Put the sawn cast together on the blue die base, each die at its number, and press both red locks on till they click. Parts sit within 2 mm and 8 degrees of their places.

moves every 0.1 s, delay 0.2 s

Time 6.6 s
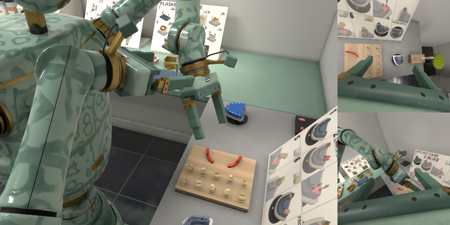C535 R499567377571530564565507425110e447590283 L526607381532586461447482417110e504529468

L504499510505494499500e492491495
L502499505e496495497
hold
hold
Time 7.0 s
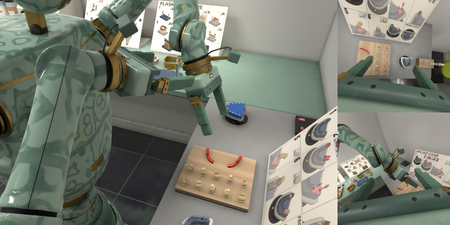C535 R499567377571530564565507425110e447590283 L528607385535588468453487413110e500525466

L500500500
hold
L500502500500500501500
L500509500501500502500e509510499
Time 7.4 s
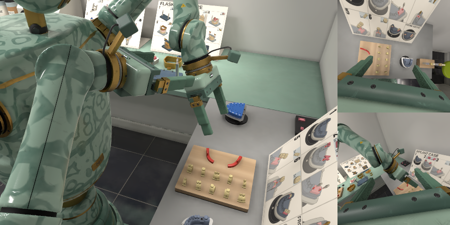C535 R499567377571530564565507425110e447590283 L528607385535588468453487413110e501525466

L501517499503500503500e517519497
L502526498504500504500e523527494
L502534497506500506471e522527488
L502541497508500509500e519525480
